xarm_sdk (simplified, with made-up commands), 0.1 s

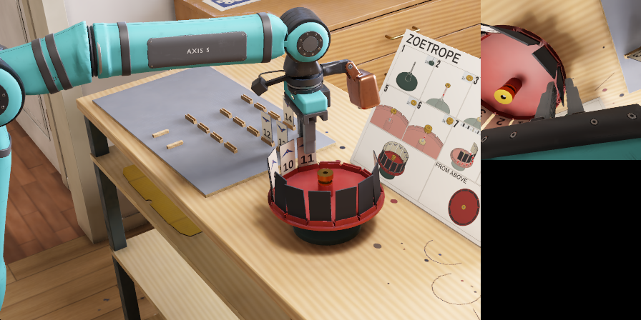R 761 -118 126, 0 0 -100, 11 99 0, 16. Camera 178 -1332 888, 30 81 -51, 92 -39 -8
arm.set_servo_cartesian([760.7, -118.4, 125.6, -179.9, -0.1, 173.5])
arm.set_gripper_position(126)

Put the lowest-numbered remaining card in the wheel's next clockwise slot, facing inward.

arm.set_servo_cartesian([761.0, -118.3, 128.1, -179.9, -0.1, 173.4])
